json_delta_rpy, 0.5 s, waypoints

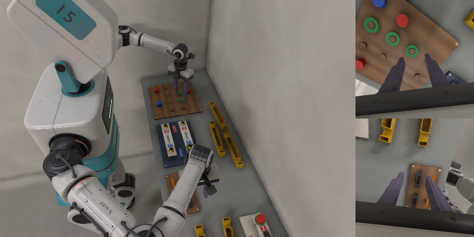R 428 -217 108, 0 0 -100, -99 -12 0, 53. L 436 410 72, 0 -1 -100, 75 -66 1, 49. Base. Camera 325 -643 991, 6 68 -73, 99 -10 -2

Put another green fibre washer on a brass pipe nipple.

{"left": {"position": {"x": 0.1, "y": 11.6, "z": -8.7}, "rotation": {"roll": 0.3, "pitch": 0.0, "yaw": 0.0}}}
